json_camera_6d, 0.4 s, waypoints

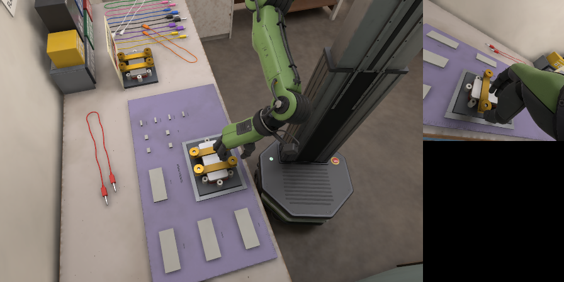R 62 40 707, -2 51 86, -100 -2 -1, 37, tips 15 21 124, 23 73 126, 7 73 125, -10 41 66. Base. Camera 728, 1 -51 -86
{"arm": {"position": [0.062, 0.040, 0.707], "rotation": [-0.009, 0.859, -0.512, -1.000, -0.019, -0.014], "gripper": 0.037, "thumb": [0.015, 0.021, 0.124], "index": [0.023, 0.073, 0.126], "middle": [0.007, 0.073, 0.125], "ring": [-0.010, 0.041, 0.066]}, "base": [0.000, 0.000, 0.000]}

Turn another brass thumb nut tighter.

{"arm": {"position": [0.062, 0.040, 0.707], "rotation": [-0.009, 0.859, -0.512, -1.000, -0.018, -0.012], "gripper": 0.037, "thumb": [0.015, 0.021, 0.124], "index": [0.024, 0.073, 0.126], "middle": [0.006, 0.073, 0.125], "ring": [-0.010, 0.041, 0.066]}, "base": [0.000, 0.000, -0.018]}
